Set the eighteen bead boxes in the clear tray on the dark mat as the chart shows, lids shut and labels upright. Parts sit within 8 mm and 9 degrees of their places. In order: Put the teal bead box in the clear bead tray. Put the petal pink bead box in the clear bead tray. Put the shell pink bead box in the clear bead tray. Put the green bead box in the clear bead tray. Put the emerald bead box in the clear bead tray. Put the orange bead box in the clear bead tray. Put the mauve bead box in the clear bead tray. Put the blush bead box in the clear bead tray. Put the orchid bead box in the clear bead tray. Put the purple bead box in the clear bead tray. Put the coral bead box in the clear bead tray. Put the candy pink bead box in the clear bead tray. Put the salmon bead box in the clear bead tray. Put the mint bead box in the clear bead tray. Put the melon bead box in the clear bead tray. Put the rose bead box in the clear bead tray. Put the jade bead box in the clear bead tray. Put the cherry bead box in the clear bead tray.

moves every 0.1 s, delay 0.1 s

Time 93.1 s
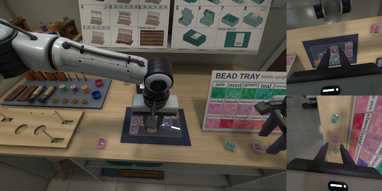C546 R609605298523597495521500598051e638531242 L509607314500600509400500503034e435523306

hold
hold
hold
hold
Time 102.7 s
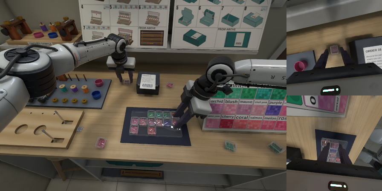C546 R535612324476597501496500400038e614528286 L475614394503595531600500490051e441537307

R500500500
hold
hold
R500499500 L500499500500500500494
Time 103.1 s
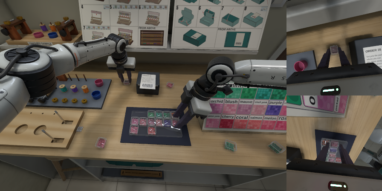C546 R535612324476597501496500400043e614528286 L476614394503595531600500490034e441537307

R503494498500501499500 L500493500500502500500
R507489494500503498500 L500484499500505500500
R519486485500507496500 L501472495500511500500
R533486477499509495508 L503463489500518500500e477474498
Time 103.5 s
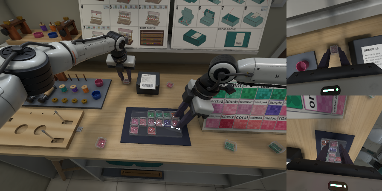C546 R540607320479598502491500400043e617525282 L476608393506595530598500482034e437533306

R544490473499511494500 L508460480500527500500
R552494473498512493500e528498460 L512464471499535500500
R555498476497512492500e526502459 L516472465499540500500
R556500479497513492500e522506459 L519480461499542500500
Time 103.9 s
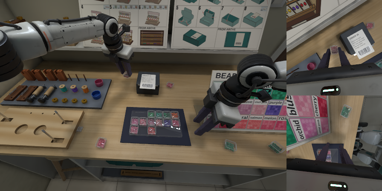C546 R561604310489599504473500404051e630525265 L481592382519595525577501437034e424524304

R553501481497512492500e516508464 L521486458499543500500
R546501484497511493500e512508469 L523490457499543500500
R533501489497508495500 L524494457499542500500
R519501493498505496500 L525497456499542500500
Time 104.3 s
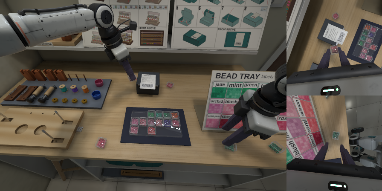C546 R579604303497600502459500409051e636529251 L489587365529595511531501405034e419523303

R509501497 L525500456499542500500
R503501499499501499500 L525503456499542500500e515504505
L526506457499542500500e519505505
L525509457499542500500e522506505
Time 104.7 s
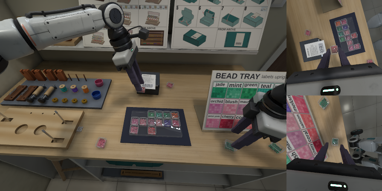C546 R583605302500600500456500410051e636529250 L500587346529595490468500405034e425526305

L524512457500541500500
L524515458500541500500
L523520460500541500500
R500500501 L521524462500540500500e532511502
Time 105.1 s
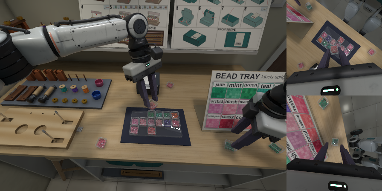C546 R583605302500600500456500410051e636529250 L513595325515595473414500450034e436531307

L517526467500538500500e530510500
L513525474500533500500
L507519484499524500500
L503511493500515500500
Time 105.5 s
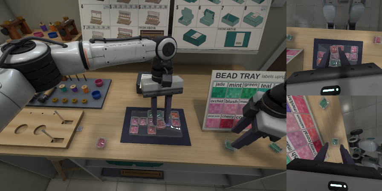C546 R583605302500600500456500410051e636529250 L518604314502595469400500493034e449535306

L501505498500507499500
hold
L500500500500500500500
hold
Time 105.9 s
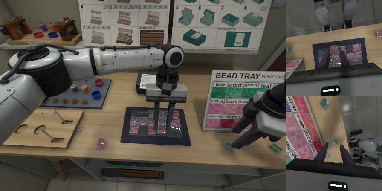C546 R583605302500600500456500410051e636529250 L519606313499595469400500503034e450536306

hold
hold
hold
hold
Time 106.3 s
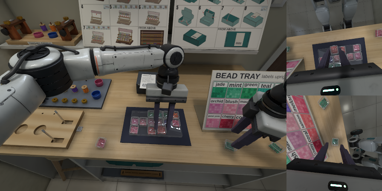C546 R583605302500600500456500410051e636529250 L519606313499595469400500503034e450536306

hold
hold
hold
hold
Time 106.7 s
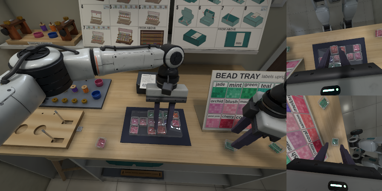C546 R583605302500600500456500410051e636529250 L519606313499595469400500503034e450536306

hold
hold
hold
hold
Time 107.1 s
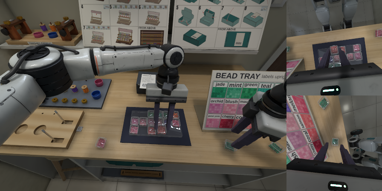C546 R583605302500600500456500410051e636529250 L519606313499595469400500503034e450536306

hold
hold
hold
hold
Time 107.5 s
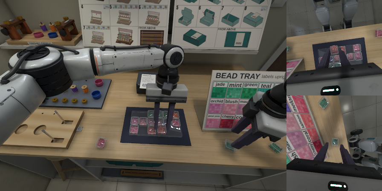C546 R583605302500600500456500410051e636529250 L519606313499595469400500503034e450536306

hold
hold
hold
hold
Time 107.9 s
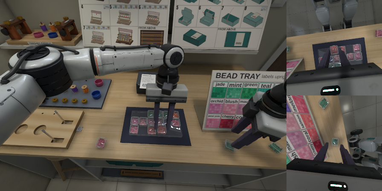C546 R583605302500600500456500410051e636529250 L519606313499595469400500503034e450536306

hold
hold
hold
hold
